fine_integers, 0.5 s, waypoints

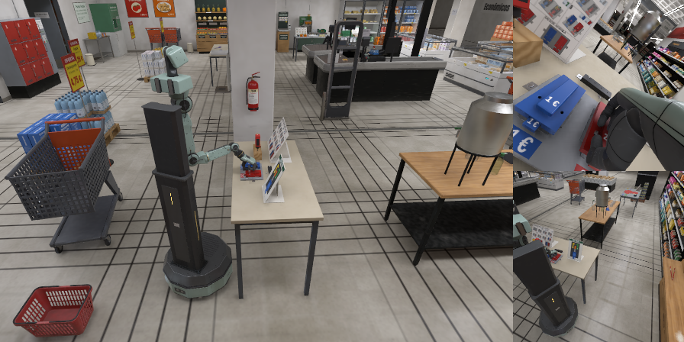R 423 -321 901, 0 0 -100, 40 -92 0, 10, tips 22 34 129, 24 74 131, 8 52 88, -13 48 78. Base. Camera -1429 -1126 2133, 79 32 -52, 37 -93 0
42324,-32129,90091,-30748,-6331,3,1012,2205,3380,12873,2401,7357,13103,837,5245,8783,-1327,4848,7784,0,0,0

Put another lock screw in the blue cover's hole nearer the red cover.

42291,-32147,92097,-30750,-6331,-1,485,2227,3726,12753,2404,7208,12997,746,5248,8766,-1328,4871,7797,5,0,1
